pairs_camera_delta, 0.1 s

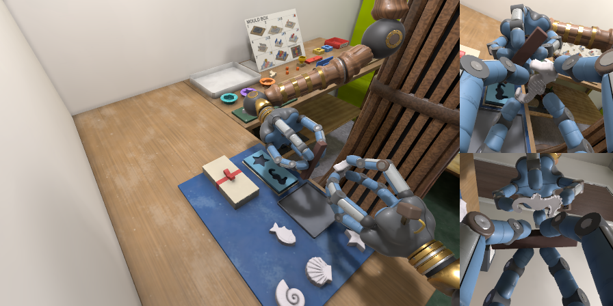R 195 12 554, 40 61 -69, -54 -45 -71, 24, tips 0 -23 177, 22 -2 177, -2 21 178, -22 3 177. L 253 54 512, -40 -61 68, 25 -79 -56, 67, tips 0 42 179, 26 0 173, 0 -44 179, -26 0 173. Base. Camera 1418, -3 -73 -68

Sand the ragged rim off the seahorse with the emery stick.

R: position x=-4 y=-1 z=+0 rotation rx=-0.1 ry=+0.2 rz=+0.2 grip=-15 thumb thumb_x=-2 thumb_y=+10 thumb_z=-5 index index_x=-13 index_y=+12 index_z=-7 middle middle_x=+11 middle_y=-15 middle_z=-8 ring ring_x=+14 ring_y=-12 ring_z=-8 | L: position x=+1 y=-1 z=+0 rotation rx=+0.0 ry=-0.1 rz=+0.1 grip=-15 thumb thumb_x=+0 thumb_y=-13 thumb_z=-4 index index_x=+0 index_y=+0 index_z=+0 middle middle_x=+0 middle_y=+19 middle_z=-7 ring ring_x=+0 ring_y=+0 ring_z=+0 | base forward=+0 left=+0 turn_left=+0.0
